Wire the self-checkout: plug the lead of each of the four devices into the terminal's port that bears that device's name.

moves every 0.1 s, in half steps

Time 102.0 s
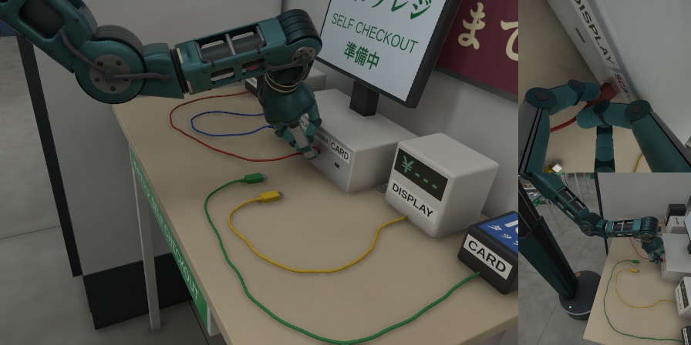C531 R529595432548586519577469444018t500485650i482489629m486508650e452549396

R518496510
R520500511
R520502511
hold
R518500510
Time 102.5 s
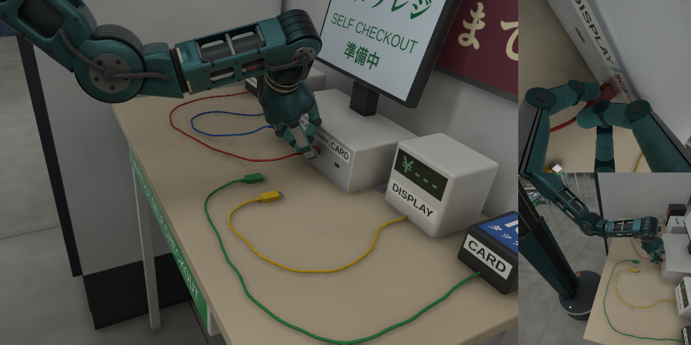C531 R529595432548586519577469444018t500485650i482489629m486508650e452548396

hold
hold
R515500507t500526483i500500499m534480472
R511500505t500510495m513492493
R509500504t500499500i501500500m500500501
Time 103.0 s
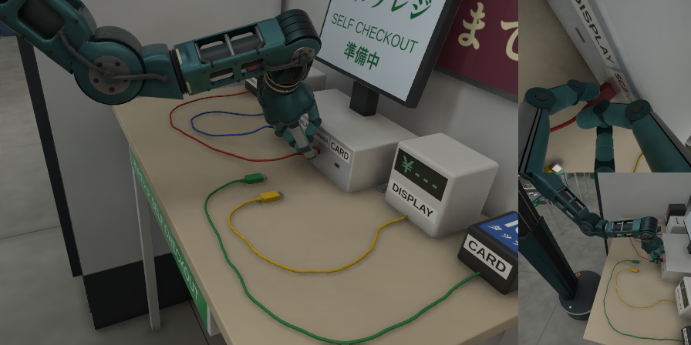C531 R529595432549585519577469444019t500485650i481489628m485508651e452549396

R507502504i502501501m499500500
R503502503t500499500m499500500
R496500499t500499499i503502501m499500499
R491498496t500478504i520511519m500500501
R485494493t500445503i523513522m503498499
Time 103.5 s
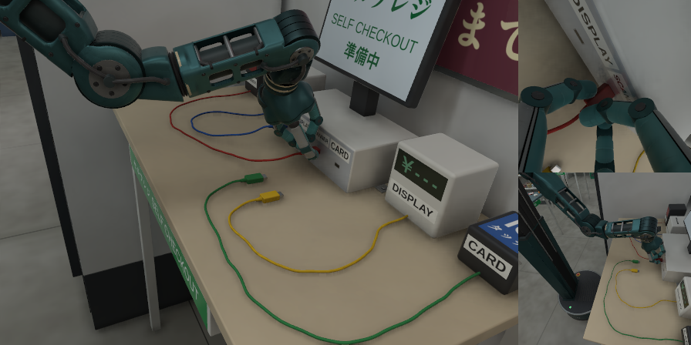C531 R529595432549585520577468444022t500478651i487492633m482510652e451550395

R477486484503500497500t500464505i523513517m502499501
R467482472506502493500t500516498i525515512m496502501
R450482450509502490500t500530498i514508504m495503501
R436482430512502484500i510506502
R432490423512504482500t500510497i507504501
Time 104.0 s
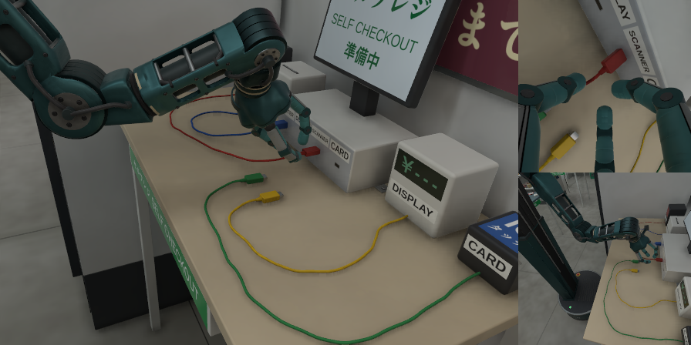C531 R518590421556579524573466441031t500470654i516509652m480512653e437561388

R432498419512504484500
R438508420511502486500
R445516428511502486500
R456518443509502488500
R467514457506502491500
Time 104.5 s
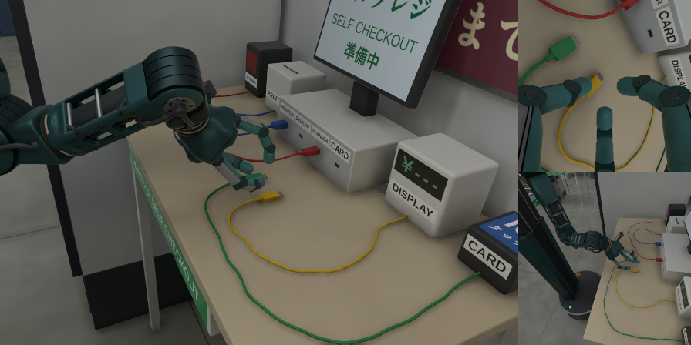C531 R502592401567567531567463436032t500476652i521512652m479512653e414570379

R483508478
hold
hold
hold
R500500500
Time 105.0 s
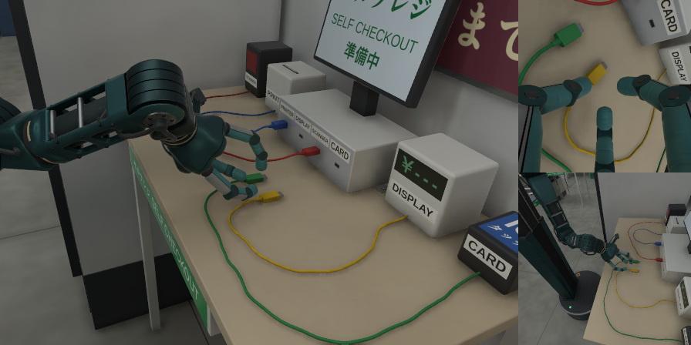C531 R500593398569566531566462435032t500476652i521512652m479512653e411570379

R505504503500500502500
R519514508497500505500
R531522515493498511500
R535526518493498513500
R531528517495498513500
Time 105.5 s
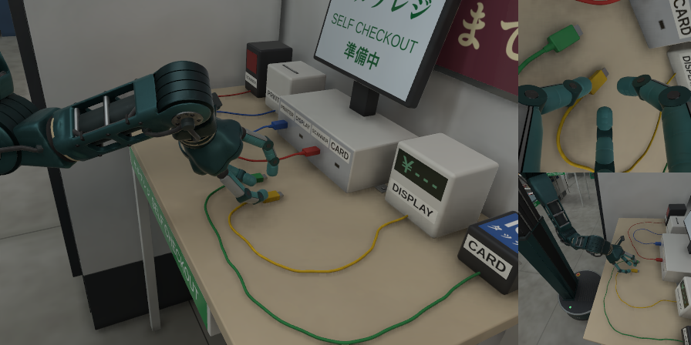C531 R506597401564571529569465437032t500476652i521512652m479512653e418569379

R522528511495500511500
R513522507496500507500
R505514503497500505500
R502508500
hold
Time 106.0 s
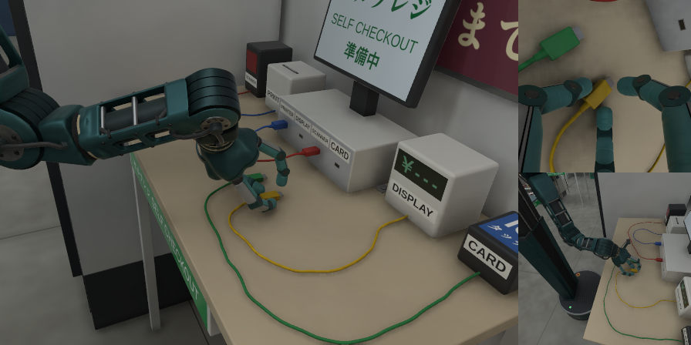C531 R509602403558576527571467438031t500477652i521512652m479512653e424567380

hold
R500506498t500501501i498499500m503498500
Rt500504501i496497500m505497500
R500506500
R500506500t500504501i496497500m504498500
R500506500t500505498i492496496m508495496
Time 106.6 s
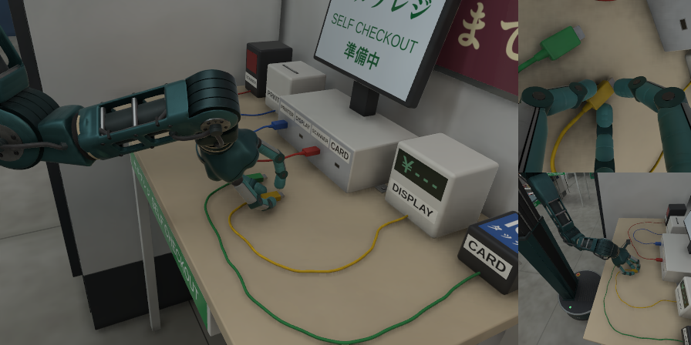C531 R509603403558576527571468438021t500482652i517510653m483510653e424567380

Rt500514492i480489488m520488487
Rt500521488i474485482m528484480
Rt500517490i483490488m524486484
R500498498t500517491i494496496
R500492500t500516492i504502505m522487486
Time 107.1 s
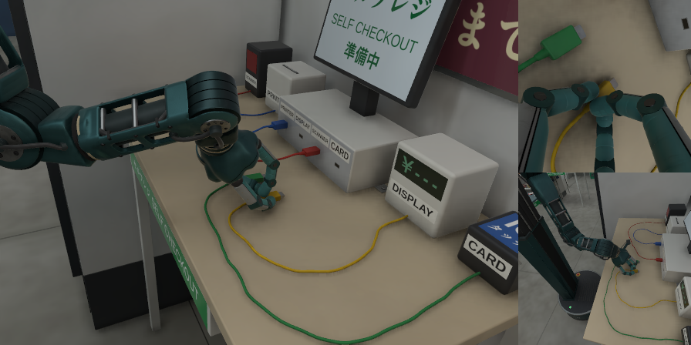C531 R509603403558577527571468438010t500484651i494496638m485508651e423567380

R502484500t500513494i509505508m518489490
R500480500t500508496i512507509m513492493
R500486500t500508497i509505506m512492494
Rt500505498i507504504m508495496
Rt500504499i506503503m506496498
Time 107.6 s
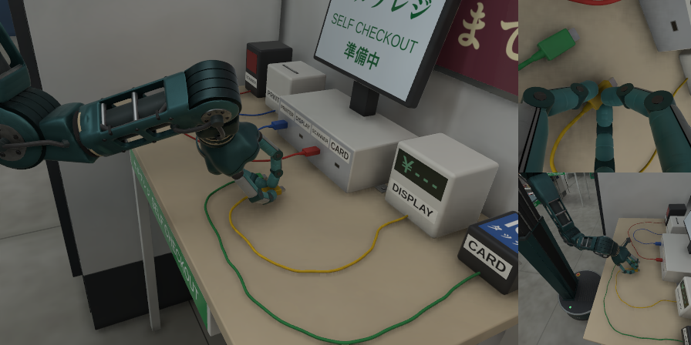C531 R509600403558577527571467438010t500483652i505503647m485509652e424567380

hold
R500498502t500506497i501500500m508495496
R502482511503498495500t500512494i492495495m516490491
R504466526507498489500t500518490i485492489m522486485
R503462550507500485500i487493491m522486485
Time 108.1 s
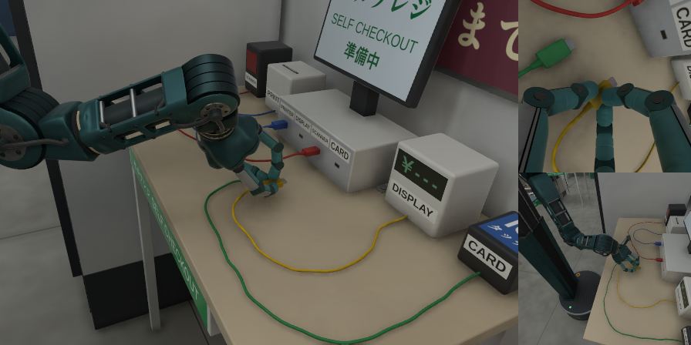C531 R510596406561573529571466438007t500484651i502501644m485508652e424567381

R500466572507500485500t500518491m523486485
R499474584i498499500m523486485
R499484586500498498500m523486485
R503494587497498503500t500520490i498499500m525485483
R507502586495498511500t500523486i494497495m529482478
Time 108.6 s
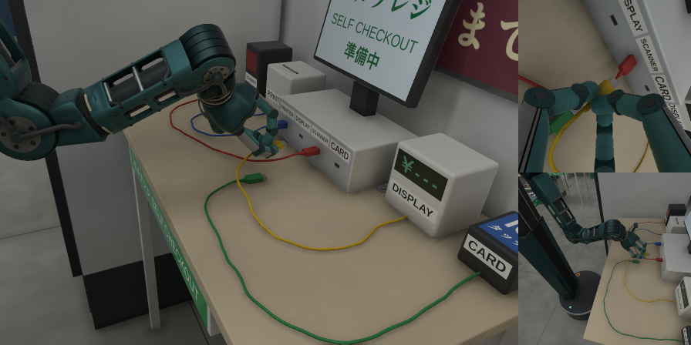C531 R510590428565570531569464437009t500484651i494497640m486508652e424567387

R518510576494498515500t500527483i491495491m533480473
R525518561492498517500t500530480i488493488m537478468
R526518541493500515500t500528482i494497495m535479470
R522514521495500513500t500531479i497498498m539477465
R512508509t500530479i500500502m538477466
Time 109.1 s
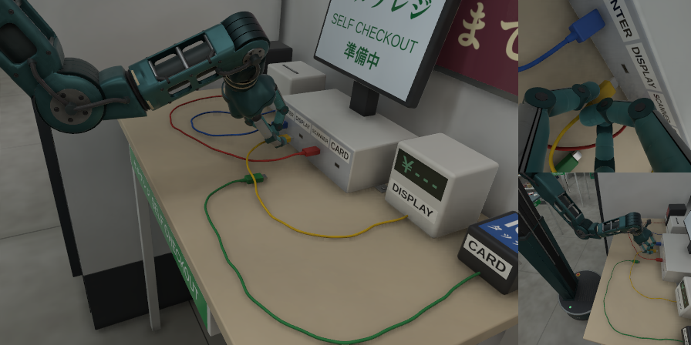C531 R515594442554580526574470440016t500485651i484491631m486508652e437560396

Rt500525484i505503506m533480474
Rt500520489i510506510m527484482
Rt500516491i512507510m523486485
R502500500i508505506m523486485
R507498504498498500500t500519490i502501501m525485483
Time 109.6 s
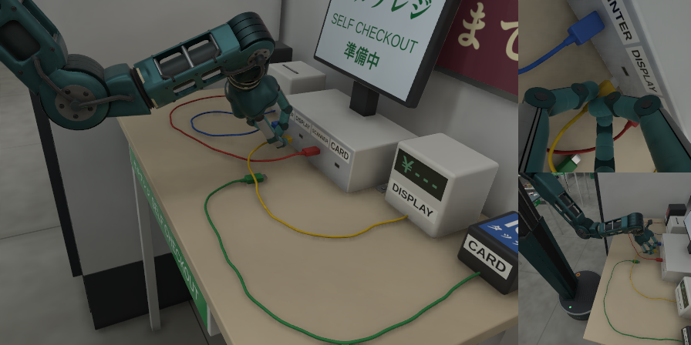C531 R516595443553580527574470440011t500484652i492495638m485508652e437559396

R514496509498496500500t500523486i496498496m529482478
R514498509t500527483i493496493m533480473
R511500507i494497495
R507500504t500521488i502501503m528483480
R508498502t500516491i510506509m523486485
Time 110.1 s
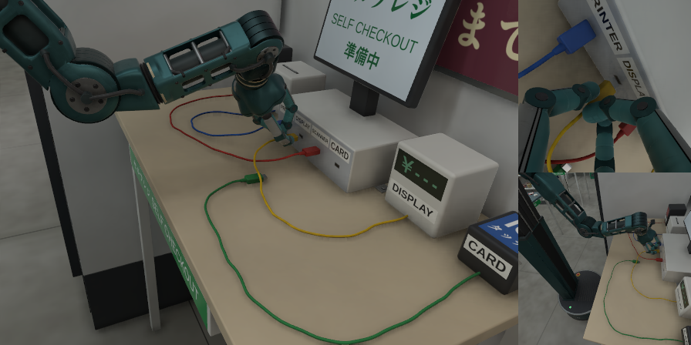C531 R519594445553580527575470442014t500485651i487493634m485508652e441557398

R506502499
Ri505503504
R502498502t500521488i499499499m527484481
R501496506498500500500t500525485i492495492m531482476
R503498507498500502500t500526484i490494490m533481474
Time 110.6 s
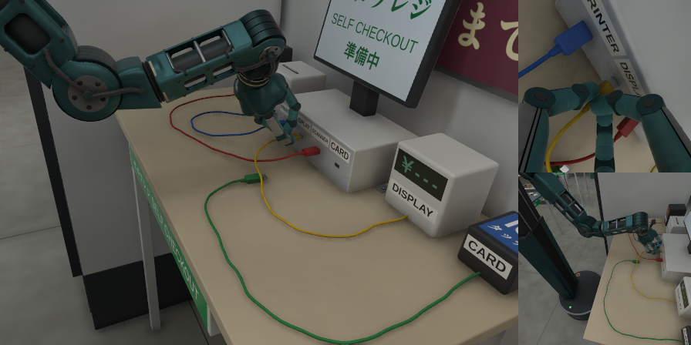C531 R519594445553581526575469442010t500484651i493496638m485508652e441557398

R507502504495500503500t500529481i488493488m537479468
R513504505492500506500t500532478i493496494m541477462
R517504508490500508500t500535474i495497495m543475456
R519502508491500504500i498499500m543475457
R521502509
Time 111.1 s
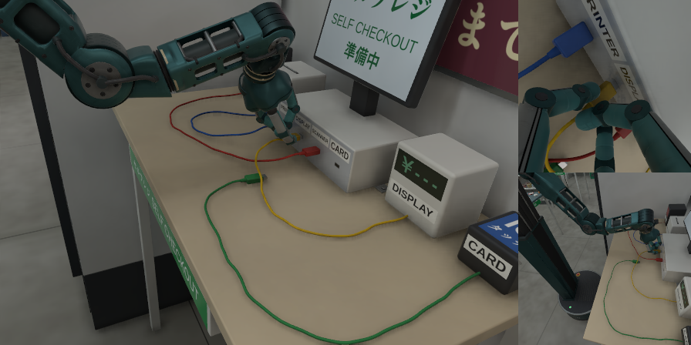C531 R520595445548585520577469444019t500486651i481489627m486508651e446553401

R523502509498500498500t500534475i501500502
R523502509
R524502512i500500499m543475457
R524502512
hold
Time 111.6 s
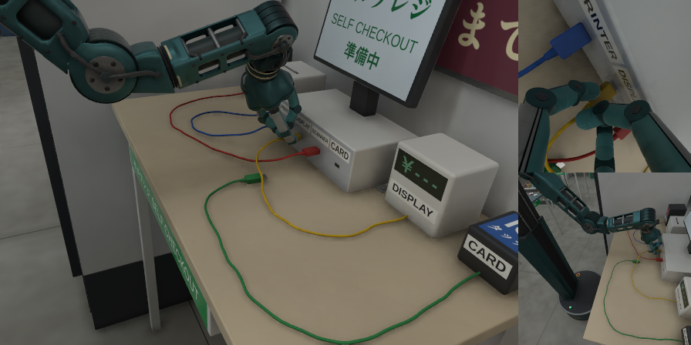C531 R521595446548586519577469445019t500485651i481489628m486508651e447551402

hold
R524500512503500497500
R524500512505500497500i500500501
R524502512
R524506512
R524504512
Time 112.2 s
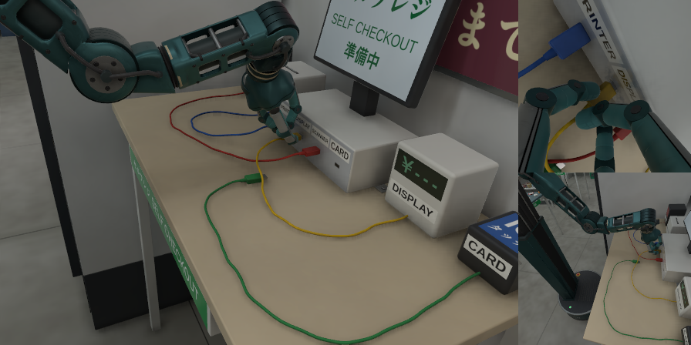C531 R521595446547586520577470444019t500485650i481489628m486508651e448551402

R524498512
R524500512
R524506512
R524502512
R524498514
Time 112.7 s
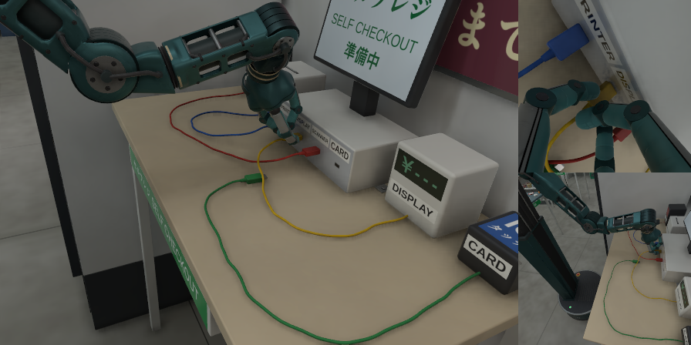C531 R522595446548585520577470444019t500485651i481489628m486508651e448551402

R518502510
R519504508
R519500508
R518498510
R518502510
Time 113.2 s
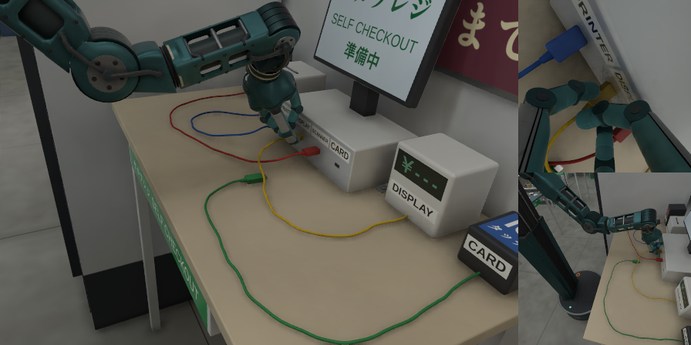C531 R522595446548586520577470444019t500485651i481489628m486508651e448551402

R518504510
hold
R518502510
R518500510
hold
